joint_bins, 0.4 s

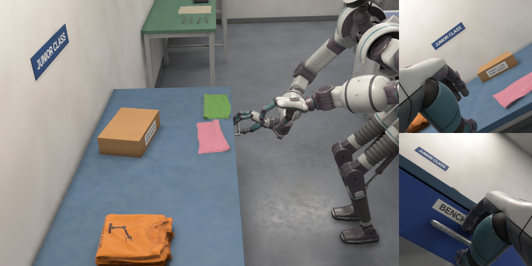R joints 59 33 -79 99 -73 -73 110, 711 -43 699, 91 0 -42, 42 0 91, 42, tips 21 27 153, 30 89 154, 6 89 155. L joints 65 102 -56 139 -5 -39 100, 605 418 979, 56 0 -83, -83 0 -56, 51, tips 21 -22 153, 30 -93 154, 6 -93 154. Torso joints 394. Base. Camera 835 2038 1892, 4 -86 -51, -100 -2 -4

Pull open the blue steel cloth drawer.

128 128 128 128 128 128 128 65 128 133 128 128 125 128 128 123 128 128 128 128 128 128 128 128 109 128 128 128 128 128 128 128 128 128 128 128 128 128
